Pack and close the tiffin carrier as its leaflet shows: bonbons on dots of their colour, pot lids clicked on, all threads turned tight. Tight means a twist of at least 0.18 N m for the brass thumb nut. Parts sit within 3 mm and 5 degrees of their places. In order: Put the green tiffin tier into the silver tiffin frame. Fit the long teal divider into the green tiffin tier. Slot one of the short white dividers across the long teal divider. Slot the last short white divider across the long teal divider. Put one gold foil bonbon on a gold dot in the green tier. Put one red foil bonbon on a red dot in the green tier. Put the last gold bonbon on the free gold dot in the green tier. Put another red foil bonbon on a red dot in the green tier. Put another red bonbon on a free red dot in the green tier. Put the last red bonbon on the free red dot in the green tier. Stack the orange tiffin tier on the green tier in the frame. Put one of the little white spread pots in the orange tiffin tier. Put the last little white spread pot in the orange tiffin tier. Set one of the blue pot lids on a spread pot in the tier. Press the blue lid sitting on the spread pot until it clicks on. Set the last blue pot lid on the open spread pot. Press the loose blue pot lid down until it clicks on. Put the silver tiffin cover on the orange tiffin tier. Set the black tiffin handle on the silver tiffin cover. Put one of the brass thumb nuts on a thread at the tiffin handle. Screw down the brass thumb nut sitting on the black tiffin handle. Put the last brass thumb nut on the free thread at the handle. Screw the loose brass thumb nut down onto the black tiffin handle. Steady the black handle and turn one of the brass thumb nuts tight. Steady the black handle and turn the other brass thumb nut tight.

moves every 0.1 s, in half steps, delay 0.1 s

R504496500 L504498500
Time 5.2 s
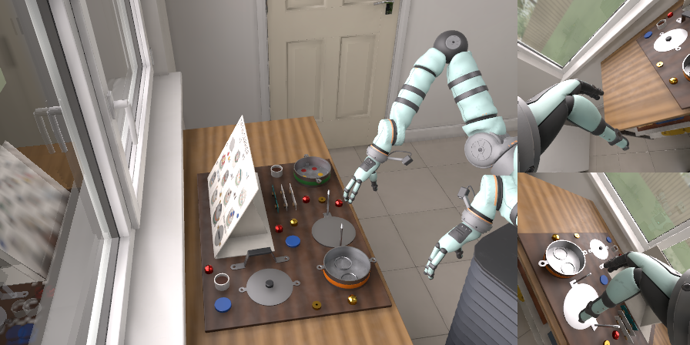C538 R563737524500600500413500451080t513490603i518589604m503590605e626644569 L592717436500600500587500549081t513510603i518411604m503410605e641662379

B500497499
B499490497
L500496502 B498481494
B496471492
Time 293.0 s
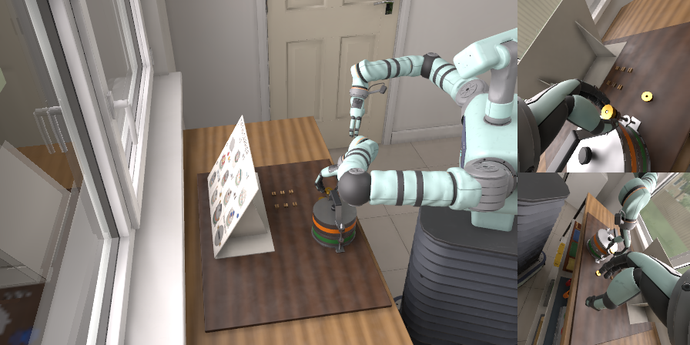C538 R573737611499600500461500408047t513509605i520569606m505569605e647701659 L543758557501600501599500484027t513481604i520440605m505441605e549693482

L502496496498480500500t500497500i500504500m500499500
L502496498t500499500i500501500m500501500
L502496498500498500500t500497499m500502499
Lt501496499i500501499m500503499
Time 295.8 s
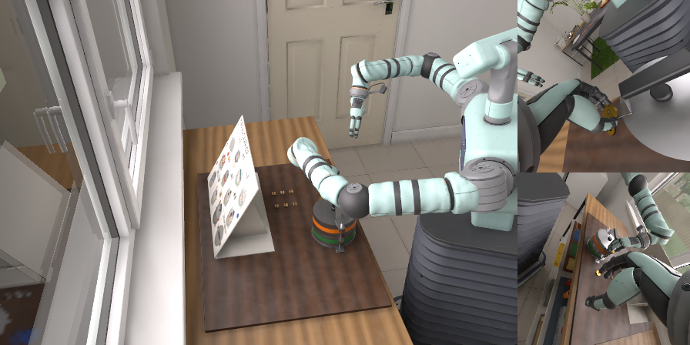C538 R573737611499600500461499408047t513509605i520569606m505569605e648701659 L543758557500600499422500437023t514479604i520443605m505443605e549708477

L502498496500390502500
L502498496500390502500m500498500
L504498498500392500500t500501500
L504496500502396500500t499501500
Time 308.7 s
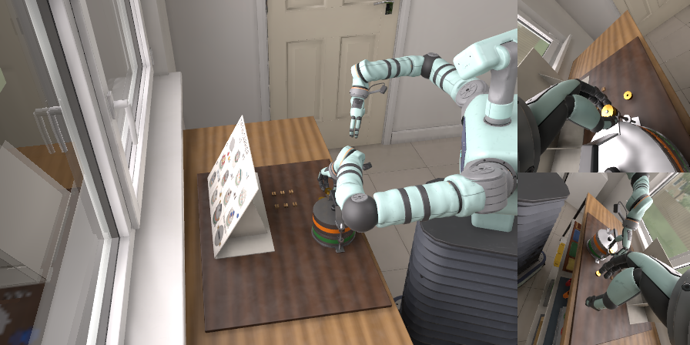C538 R573736611499600500461500408047t513509605i520569606m505569605e647701659 L543759556500600498547498412019t514476604i520445605m505444605e549701463

L498496498502602500500
L498496498502604498500
L498496500502608496500
L500496500502610498500
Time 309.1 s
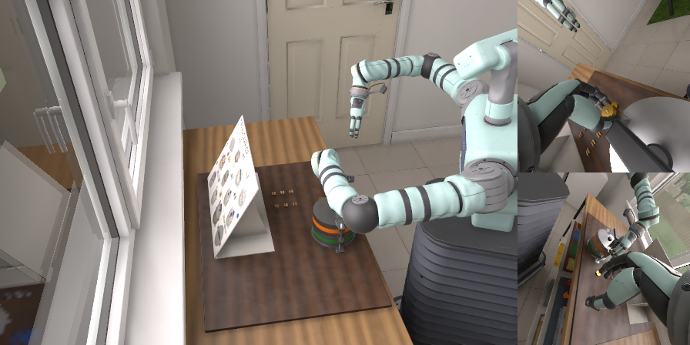C538 R573736611499600500461500408047t513509605i520569606m505569605e647701659 L543759556499600498472498404019t514476604i520444605m505444605e549703465

L502496500502610498500t497496499
L502496500502596498500
L502496500500574498500
L502494500500546500500
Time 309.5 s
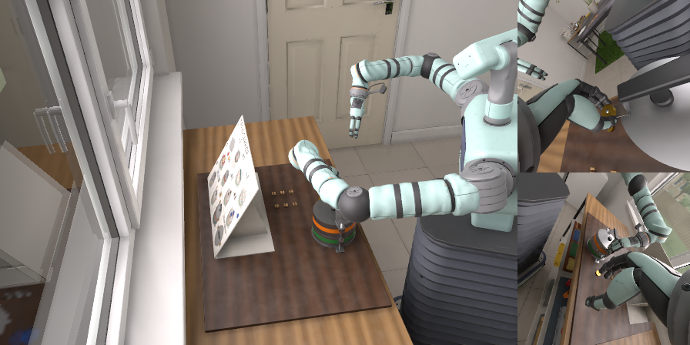C538 R573737611499600500461500408047t513509605i520569606m505569605e647701659 L543759556500600500413500452019t513476604i520444605m505444605e550708481

hold
hold
L504496500
L506496500500494500500t499498500i500501500m500501500
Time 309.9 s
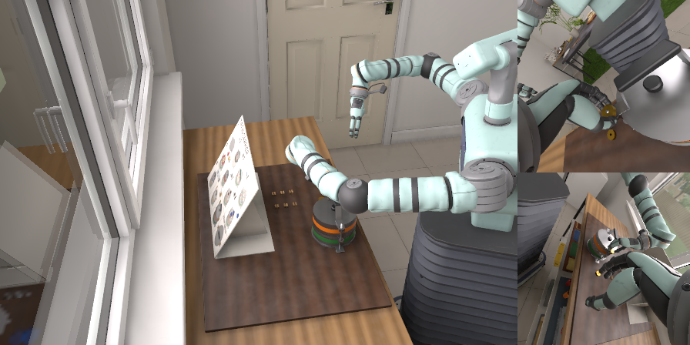C538 R573736611499600500461500408047t513509605i520569606m505569605e647701659 L543759556500600500405500470020t513476604i520444605m505444605e550707487

L506496500500458500500t501500500i500499500m500499500e495498462
L504496500500418500500t500501500i500498500
L502498496500402500500i500497500m500497500
L502498496502398500500t500501500i500497500m500497500
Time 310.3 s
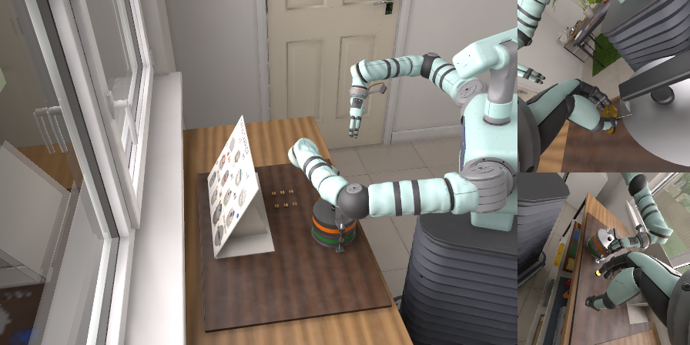C538 R573737611499600500461499408047t513509605i520569606m505569605e648701659 L543759557499600499419499442023t513479605i520444605m505444605e549707479

L504496496502396500500t501501500m500497500
L502496498502398500500t501501499
L502496500502400500500t500501500
L504498500502402500500t500501500
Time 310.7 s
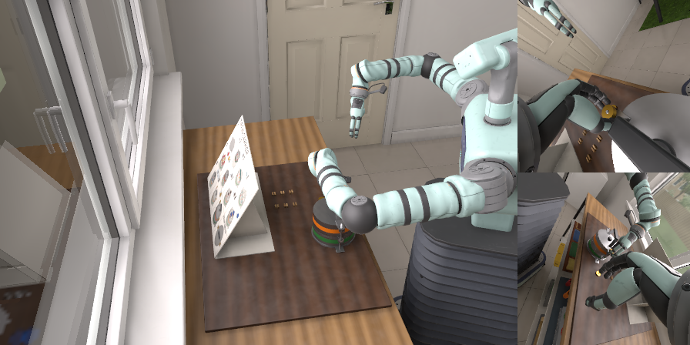C538 R573736611499600500461500408047t513509605i520569606m505569605e648701659 L543759556499600499483499402027t513480604i520441605m505441605e549701464

L504498498500402500500t499501500i500499500
L500496500502398500500t499498500i500502500m500502500
L498494500502396502500t499495500i500505500m500505500
L498494500500402502500m500505500e494498561
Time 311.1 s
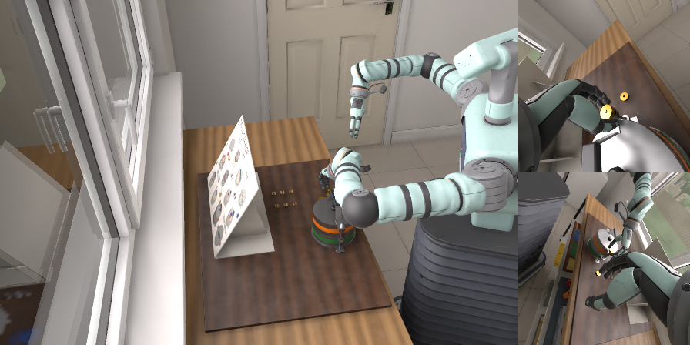C538 R573737611499600500461500408047t513509605i520569606m505569605e648701659 L544759556501600499554499416027t513480604i520440605m505440605e549697465

L500496500500454502500t500498500i500502500m500502500
L500496498500516502500t501497499m500501499
L500498496500560500500t501495499i499500500m500501499
L502498496500582500500t501493499i499502500m500503499
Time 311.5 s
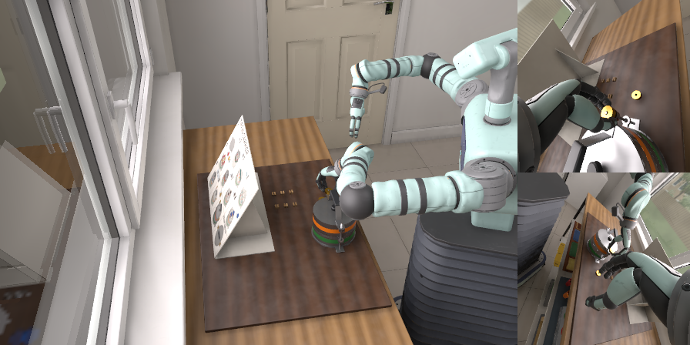C538 R573737611499600500461499408047t513509605i520569606m505569605e647701659 L544759557500600500575499433021t513478604i520444605m505443605e548698467

L502498496500590500500i499503499
L500498498500594500500t499495499
L498496498500592500500m500504499
L498496500502592500500
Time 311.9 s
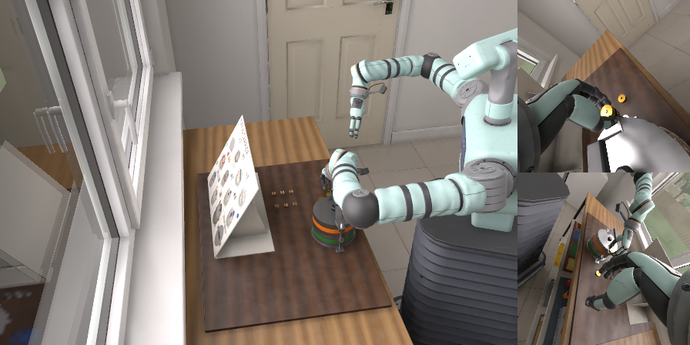C538 R573736611499600500461500408047t513509605i520569606m505569605e648701659 L543759556500600499516499401020t514476604i520444605m505443605e549696463

L500496500502592500500
L502496500502592498500
L502496500502594498500
L502496500500592498500
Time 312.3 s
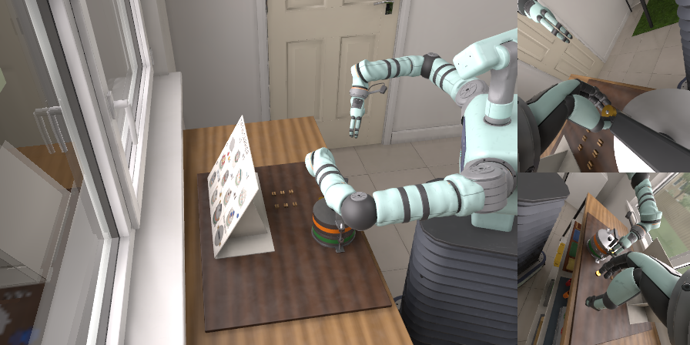C538 R573736611499600500461500408047t513509605i520569606m505569605e647701659 L543759556499600499457499410020t514477605i520444605m505445605e549702467

L504496500500576500500
L504496500500558500500t498495499m500502500
L504496500500534500500
hold
